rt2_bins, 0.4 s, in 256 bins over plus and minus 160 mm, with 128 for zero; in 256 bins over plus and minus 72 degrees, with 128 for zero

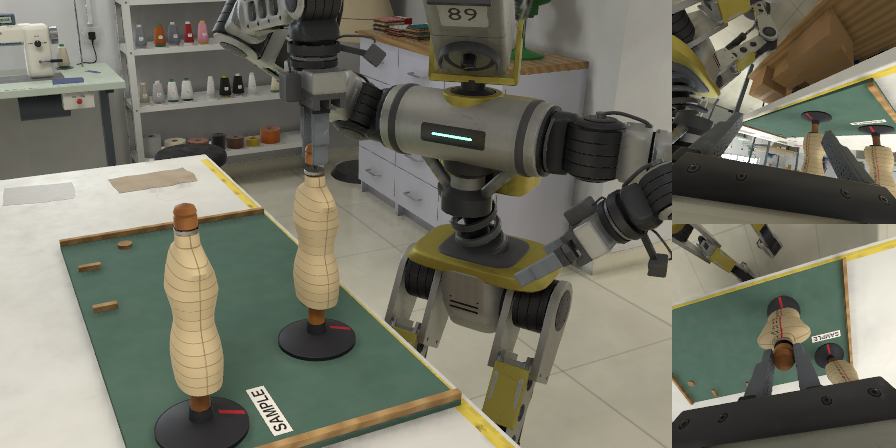R 419 -62 312, 0 0 -100, 53 85 0, 26. L 265 222 158, 1 -74 -67, 100 1 1, 105. Base. Camera 1236 532 613, -77 -52 -38, -56 83 0

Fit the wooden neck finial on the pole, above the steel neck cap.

0 128 128 123 128 128 128 218 128 128 128 128 128 128 11 128 128 128
